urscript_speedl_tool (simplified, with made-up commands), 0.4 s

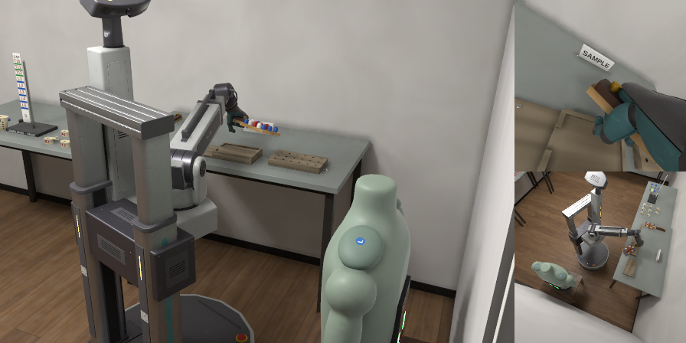R -87 792 2257, -9 100 -2, 64 7 77, 0, tips 17 46 112, 19 31 75, 5 29 74, -6 28 67, -15 22 67. Base. Camera 1673, 1 40 92, 100 -2 0

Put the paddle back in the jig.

speedl(in_tool([0.245, -0.123, 0.043, 0.11, 0.01, -0.48]), a=5)
rq_move(255)
set_thumb([0.000, 0.000, 0.000])
set_index([0.000, 0.000, 0.000])
set_middle([0.000, 0.000, 0.000])
set_ring([0.000, 0.000, 0.000])
set_little([0.000, 0.000, 0.000])
set_base([0.000, 0.000, 0.000])
